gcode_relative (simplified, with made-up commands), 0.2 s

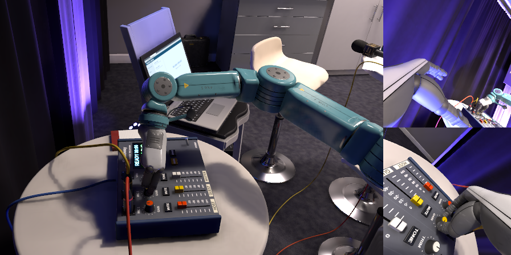R 524 -454 987, 15 -3 -99, 30 95 2, 5, tips 16 32 124, 16 59 126, 7 45 63. L 408 75 1128, -1 -99 -13, -91 6 -40, 96, tips 15 12 123, 21 -106 124, 4 -106 125. Camera 688 124 1533, -34 -77 -54, -93 36 8

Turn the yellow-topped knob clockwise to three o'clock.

T1 G91 G1 X0.1 Y0.1 Z0.0 A0.0 B0.0 C0.0 S0.0
T1 M100 (thumb) -1.0 -2.4 1.5
T1 M100 (index) -0.6 2.6 1.5
T2 G91 G1 X0.0 Y0.1 Z0.0
